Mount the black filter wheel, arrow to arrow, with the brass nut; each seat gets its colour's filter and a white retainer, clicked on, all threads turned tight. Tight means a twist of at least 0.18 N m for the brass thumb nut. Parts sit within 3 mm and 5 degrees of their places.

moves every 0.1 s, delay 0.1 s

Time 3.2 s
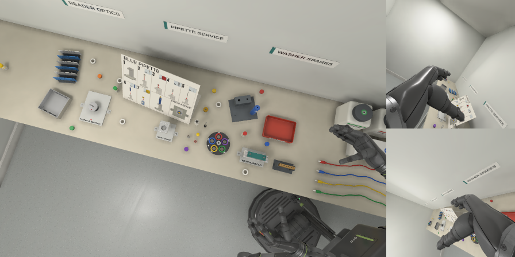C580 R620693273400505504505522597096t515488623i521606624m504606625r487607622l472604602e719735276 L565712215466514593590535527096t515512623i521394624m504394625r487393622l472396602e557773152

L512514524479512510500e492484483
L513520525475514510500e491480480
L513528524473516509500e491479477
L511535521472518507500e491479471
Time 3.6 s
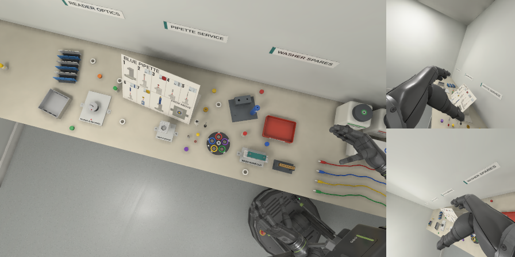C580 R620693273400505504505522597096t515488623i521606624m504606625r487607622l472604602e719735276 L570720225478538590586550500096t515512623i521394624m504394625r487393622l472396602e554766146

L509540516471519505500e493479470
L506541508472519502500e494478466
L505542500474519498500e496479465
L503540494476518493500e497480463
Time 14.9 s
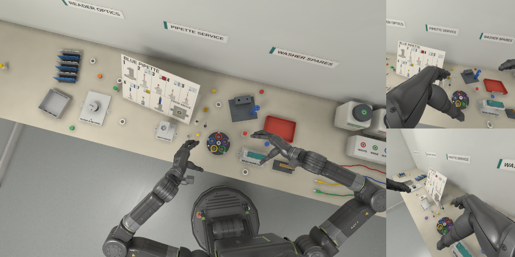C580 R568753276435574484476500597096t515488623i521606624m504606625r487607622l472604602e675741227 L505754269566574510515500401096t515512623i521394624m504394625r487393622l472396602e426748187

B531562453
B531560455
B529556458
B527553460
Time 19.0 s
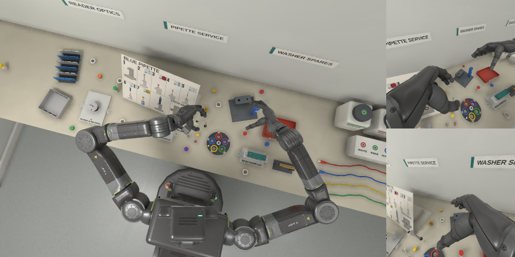C580 R568769315435574516524500597096t515488623i521606624m504606625r487607622l472604602e629749214 L514754302548585478458500409047t515484624i524422626m506422625r490460566l479461560e404738286

R504547500500506500500 L549512476506516510500t500496499i500504499m500503499
R500540499500504500500e502508495 L544521479507516510500t500501500i500501500m501501500
R498531499500503500500e501507498 L537530482507516509500t500496500i500502500m500502500
R498520499e500505500 L529538485507516509500t500501500i500499500m500499500
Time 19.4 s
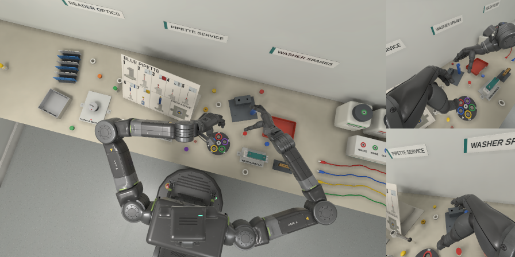C580 R569784315436574520530500596096t515488623i521606624m504606625r487607622l472604602e629753212 L530760295533592477442500419044t515483624i524425625m506424625r490460566l479461560e420735291

R498513499 L521545488508516508500i500499500
L513549492509516508500t500501500
R498501499500500499500 L507552494509517507500e513520506
L503553496509516507500e510520505
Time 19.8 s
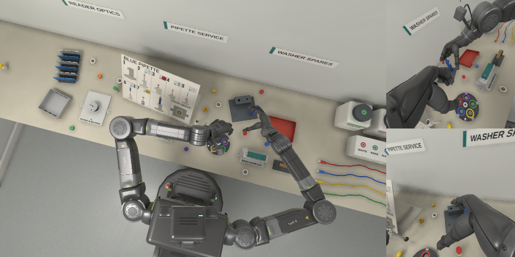C580 R569789315436574521531500595096t515488623i521606624m504606625r487607622l472604602e630755212 L537781291515597482424500436044t515483624i524424625m506423625r490460566l479461560e433741295

L501555497510516506500e509521504
L500556498510515506500e508524504
L500555498509514505500e508524503
L499552498508512504500e507524502
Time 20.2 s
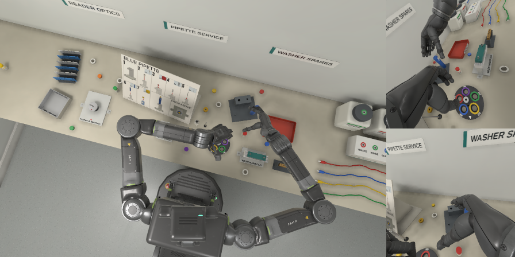C580 R569789315436574521531500595096t515488623i521606624m504606625r487607622l472604602e630755212 L538800291505599491413500451044t515483624i524424625m506423625r490460566l479461560e435747297

L499547498507510503500e506523501
L499538499505507502500e504520501
L499531499503505501500e504517500
L499521499
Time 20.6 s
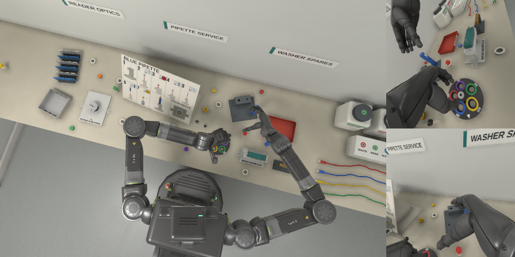C580 R569789315436574520531500595096t515488623i521606624m504606625r487607622l472604602e630755212 L538820291500600499407499463044t515483624i524424625m506423625r490460566l479461560e438758297

L499513499
hold
hold
hold
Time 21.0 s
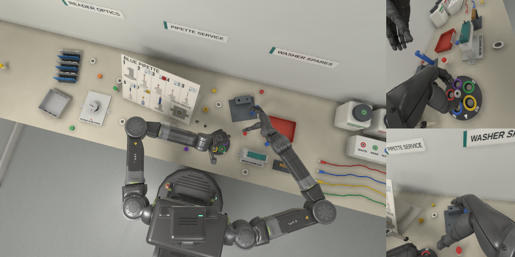C580 R569789315436574520531500595096t515488623i521606624m504606625r487607622l472604602e630755212 L538823291500600500407500463044t515483624i524424625m506423625r490460566l479461560e438760297

L499499499
hold
R498499500
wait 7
L499499500
L499500500t500497500i500503500m500503500
L499505500t500495500i500505500m500504500
L498512500501500499500i500505500m500504500
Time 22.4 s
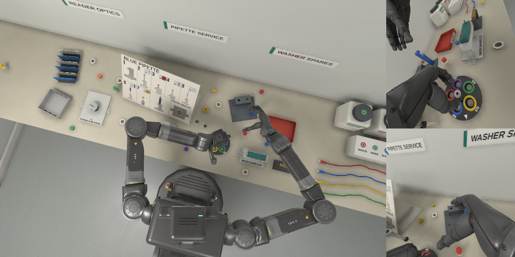C580 R569789315436574520531500595096t515488623i521606624m504606625r487607622l472604602e629755212 L538823291500600500407500463044t515482624i524424625m506424625r490460566l479461560e438760297

L498516500t500496500i500505500m500504500
L498516500t500497500i500505500m500504500
L499513500t500497500i500505500m500504500
L499510499t500496500i500505500m500504500
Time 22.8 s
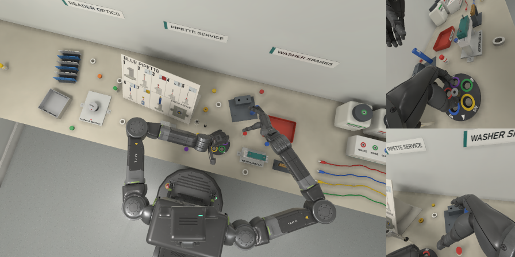C580 R569789315436574520531500595096t515488623i521606624m504606625r487607622l472604602e629755212 L537829291501600500407501463033t515477624i524431625m506429625r490460566l479461560e438764297

L499506499i500505500m500504500
Lt500496500i500505500m500504500
Lt500496500i500505500m500504500
Lt500496500i500505500m500504500
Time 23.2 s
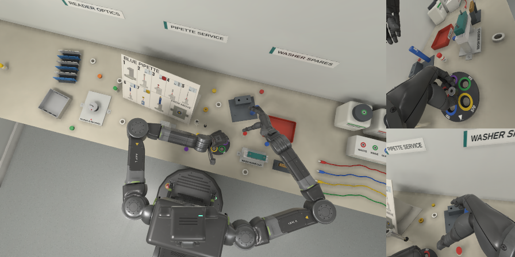C580 R569789315436574520531500595096t515488623i521606624m504606625r487607622l472604602e629755212 L537832291501600500407501463023t515474624i524437625m506434625r490460566l479461560e438767297

Lt499501500m500504500
Li500500499m500504501
Lm500504500
L499500499m500502500
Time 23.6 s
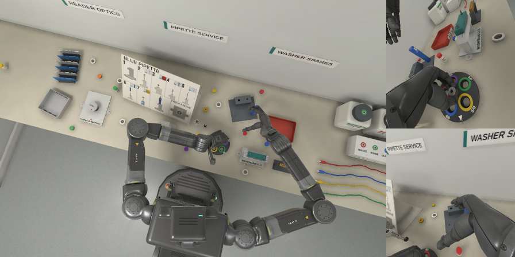C580 R569789315436574520531500595096t515488623i521606624m504606625r487607622l472604602e629755212 L538832291501600500407501463020t515474624i524439625m506439626r490460566l479461560e438767297

Lt501488497i499507498m500504497r500500499l500500499
Lt502479494i498511497m500508496r500500497l500500497
Lt501486497i499508499m500505498l501500497
Lt501485496i498508498m500506497r500500497
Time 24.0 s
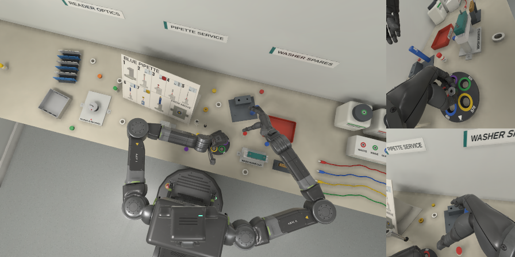C580 R569789315436574520531500595096t515488623i521606624m504606625r487607622l472604602e629755212 L538832291501600500407501463016t515471624i524441625m506440625r491460564l479461557e438767297

Lt501482495i498510497m500508497r499500497l501499498
L499499500t502481494m500508496l500500498
L499497500r500500497l500500498
L499488500i498510496r500500497l500500498
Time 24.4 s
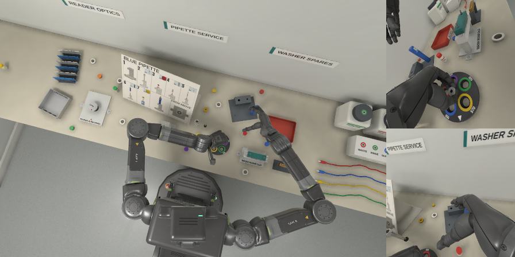C580 R569789315436574520531500595096t515488623i521606624m504606625r487607622l472604602e629755212 L538832291501600500407501463016t515471624i524441625m506440625r490460561l479460555e438767297

L499476500500499500500l500500498e501482502
L499459499500496500500t502480493i498511496m499509496r500499497l500499498
L498447499500492500500t502477492i498512496m499510496l500499498
L496439499500488500500t503474491i497514495m499511495
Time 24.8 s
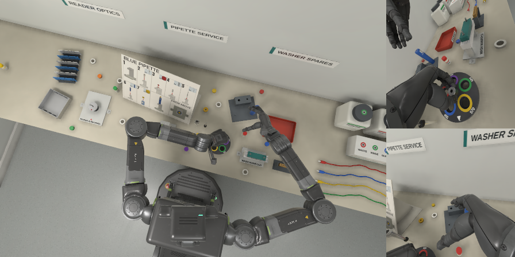C580 R569789315436574520531500595096t515488623i521606624m504606625r487607622l472604602e629755212 L538822291500600500408501460015t515471624i524441625m506440625r490459558l479460553e438761297

L491438501500485500500t503474490m500512494r500499499l500499499e497463499
L482441502500484500500t504474490l500499499e489462497
L472447504500483500500i497515494r499499499e480466495
L460455506500482500500e470471492
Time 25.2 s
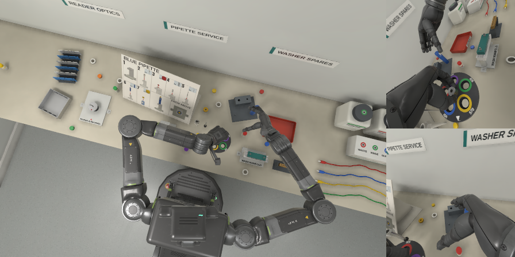C580 R569789315436574520531500595096t515488623i521606624m504606625r487607622l472604602e629755212 L533800292501600500418501443015t514470624i524441626m507440625r490458557l478458551e436748297

L451466508500481501500
L444477509500480501500
L441487509500480500500
L440494509500481500500
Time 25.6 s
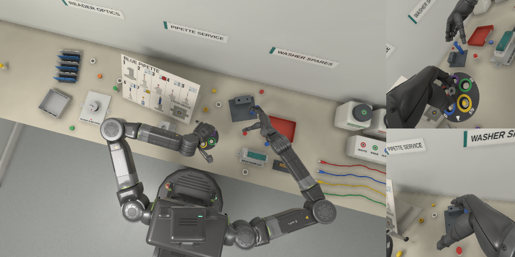C580 R569789315436574520531500595096t515488623i521606624m504606625r487607622l472604602e629754212 L514788294500600500435501424015t514470624i524441626m507440625r490458556l478458551e422739293

L439497510500481501500e452500481
L440499509500481501500e453500477
L439499510500481501500
L439499509500481500500
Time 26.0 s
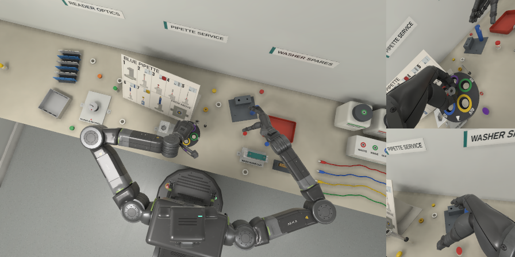C580 R569789315436574520531500595096t515488623i521606624m504606625r487607622l472604602e629754212 L491787298500600501457501410015t514470624i524441626m507440625r490458556l478458551e403739286

L439498510500483500500
L440499510500484500500
L441499511500486501500
L441498512500489501500
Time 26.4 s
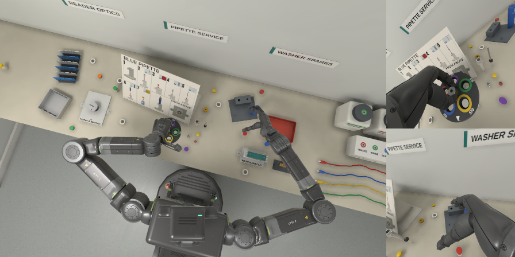C580 R569789315436574520531500595096t515488623i521606624m504606625r487607622l472604602e629755212 L468787302501600501478501402015t514470624i524441626m507440625r490458556l478458551e385744272

L442498513500492501500
L442499515t505474490r500499499
L442499517
L442498518
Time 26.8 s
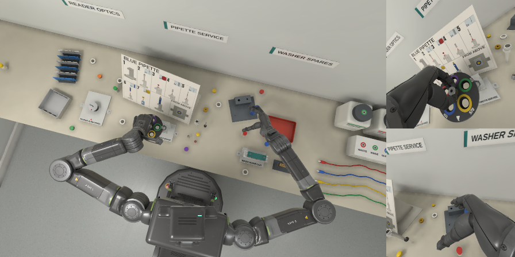C580 R569789315436574520531500595096t515488623i521606624m504606625r487607622l472604602e629755212 L445787307500600500488500401015t515470624i524441626m507440625r490458556l478458551e371750255

L443497520
L445498521
L445499523
L446498524
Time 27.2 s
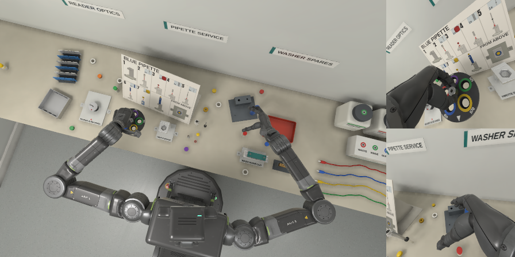C580 R569789315436574520531500595096t515488623i521606624m504606625r487607622l472604602e629755212 L420787316500600500488500401015t515470624i524441626m507440625r490457556l478458551e363756236

L446498524
L447498524
L446498524
L446498525
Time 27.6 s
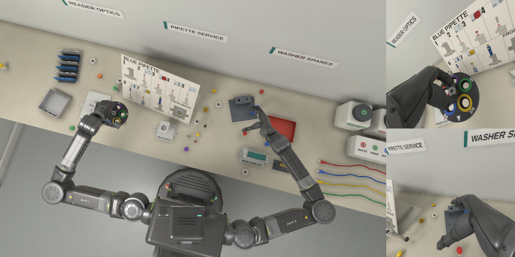C580 R568789315436574520531500595096t515488623i521606624m504606625r487607622l472604602e629755212 L401787324500600500487500401015t515470624i524441626m507440625r490457556l478458551e362756232

L446498525
L446500525
L447503524i497516493m498511495
L448509524
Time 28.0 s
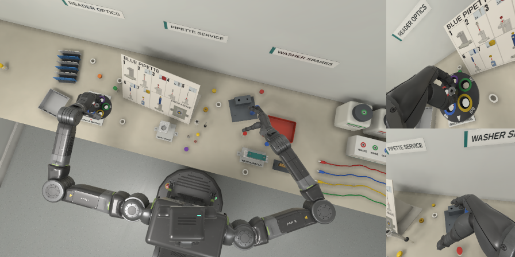C580 R568789315436574520531500595096t515488623i521606624m504606625r487607622l472604602e629755212 L379788334500600500487500401015t515470624i524441626m507440625r490457556l478458551e363756234

L452516522
R501499499 L460527518
L471534512
L485536506
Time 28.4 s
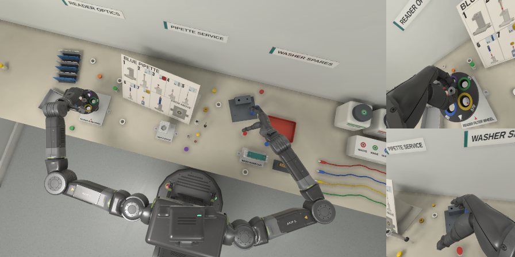C580 R568789315436574520531500595096t515488623i521606624m504606625r487607622l472604602e629755212 L362796342500600500487500401014t516470624i525442625m505440625r490457556l478458551e364756241

L495532501
L501523499
L501514499
L501506499
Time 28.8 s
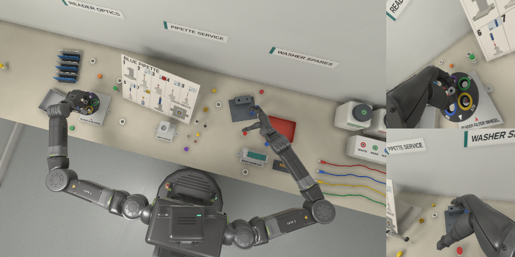C580 R568789315436574520531500595096t515488623i521606624m504606625r487607622l472604602e630755212 L359808343500600501487501401014t516470624i525442625m505440625r490457556l478458551e365757242

L501501499500499500500
hold
hold
hold
Lt503475491
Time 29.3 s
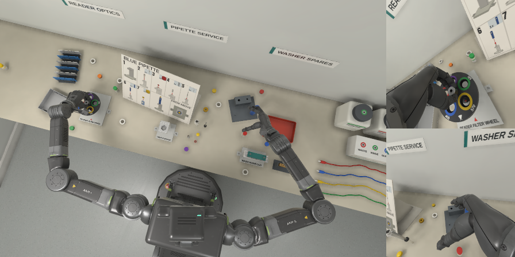C580 R568789315436574520531500595096t515488623i521606624m504606625r487607622l472604602e630755212 L359810343500600501488501401014t516470624i525442625m505440625r490457556l478458551e365757242

hold
L502497500
hold
hold
hold
